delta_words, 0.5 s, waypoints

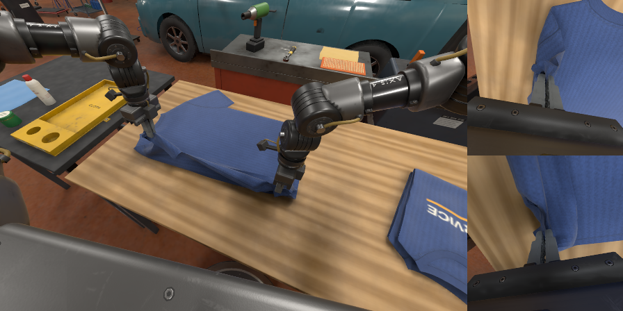R 144 499 267, -5 99 -12, 38 13 91, 4. L -289 435 447, -4 100 -8, 38 9 92, 4. Base. Head 12 52. Camera 560, 0 78 62, 100 0 0

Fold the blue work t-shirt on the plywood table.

R right 7 away 14 tipnear 1 cw 10 tipleft 1 close 3 L right 17 down 2 away 37 tipnear 1 cw 6 close 3 E500500
